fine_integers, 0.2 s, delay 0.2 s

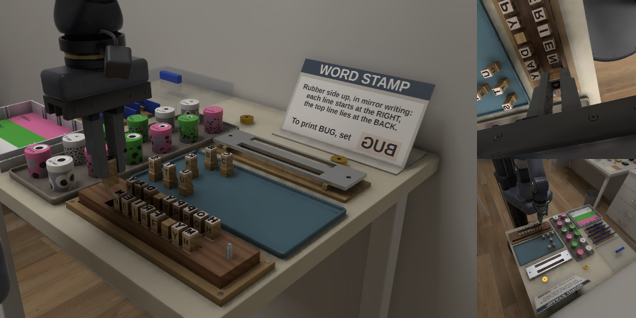R 298 -130 76, -2 -4 -100, -92 39 0, 12. Base. Camera -165 -457 333, 86 30 -41, 34 -94 1
29787,-13033,7559,17163,-25819,333,1227,0,0,0

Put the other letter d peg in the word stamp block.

29810,-13024,7534,17031,-25621,561,923,-12,-11,-1
